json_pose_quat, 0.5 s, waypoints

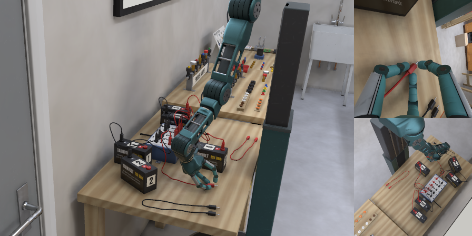R 99 237 19, -63 -24 -74, -65 68 34, 23, tips 0 -18 151, 18 11 153, -17 10 151. Base. Camera -135 1632 888, 25 -89 -39, -95 -29 6
{"arm": {"position": [0.099, 0.237, 0.019], "rotation": [0.360, 0.397, -0.844, -0.030], "gripper": 0.023, "thumb": [0.000, -0.018, 0.151], "index": [0.018, 0.011, 0.153], "middle": [-0.017, 0.010, 0.151]}, "base": [0.000, 0.000, 0.000]}

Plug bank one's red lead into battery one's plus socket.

{"arm": {"position": [0.099, 0.238, 0.016], "rotation": [0.358, 0.397, -0.845, -0.031], "gripper": 0.012, "thumb": [0.000, -0.014, 0.152], "index": [0.011, 0.006, 0.153], "middle": [-0.015, 0.009, 0.153]}}
